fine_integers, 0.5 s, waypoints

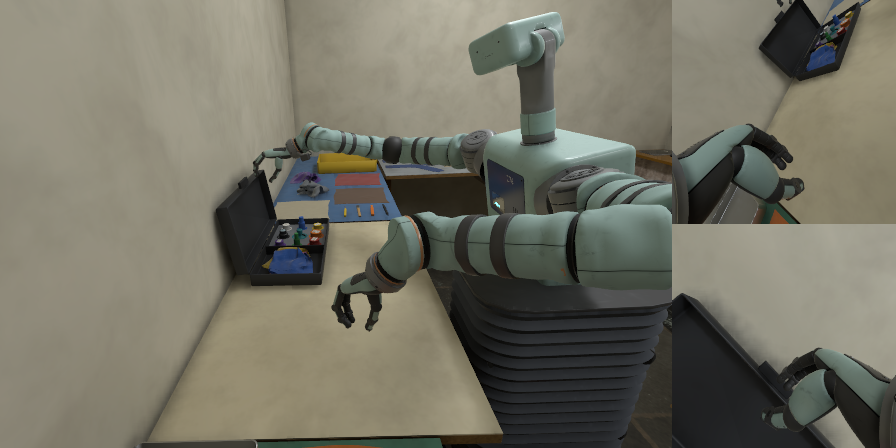R 742 -325 276, 45 1 -89, 89 1 45, 34, tips 13 16 105, 18 63 105, 3 62 105. L 472 275 162, 0 0 -100, -87 49 0, 22, tips 13 -22 104, 17 -57 105, 4 -57 105. Base. Camera 491 771 548, 2 -93 -38, -100 -1 -4
74211,-32461,27614,19504,19732,4787,3373,1290,1613,10473,1776,6260,10548,313,6232,10546,47166,27511,16231,15826,-27132,-10,2184,1305,-2224,10441,1749,-5664,10541,377,-5673,10545,0,0,0

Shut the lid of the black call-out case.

79540,-33209,27809,19669,19254,4831,3396,1283,1634,10416,1803,6271,10554,314,6279,10523,47184,27564,16186,15820,-27126,10,2176,1301,-2228,10444,1746,-5658,10543,389,-5721,10553,-36,26,-4
